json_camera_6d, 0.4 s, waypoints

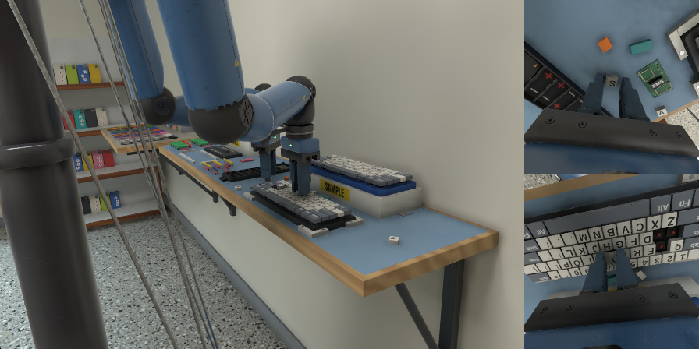R 92 32 915, 6 96 26, -46 -21 87, 18. L 20 -5 1148, 5 97 26, -41 25 -88, 27. Base. Camera 319, -6 -96 -26
{"right": {"position": [0.092, 0.032, 0.915], "rotation": [-0.888, 0.167, -0.429, -0.457, -0.206, 0.865], "gripper": 0.018}, "left": {"position": [0.020, -0.005, 1.148], "rotation": [0.911, 0.058, -0.407, -0.408, 0.255, -0.877], "gripper": 0.027}, "base": [0.000, 0.000, 0.000]}

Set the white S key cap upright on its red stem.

{"right": {"position": [0.092, 0.035, 0.916], "rotation": [-0.887, 0.167, -0.431, -0.459, -0.206, 0.864], "gripper": 0.014}, "left": {"position": [0.019, 0.003, 1.150], "rotation": [0.911, 0.057, -0.408, -0.408, 0.256, -0.876], "gripper": 0.027}, "base": [0.000, 0.000, 0.000]}
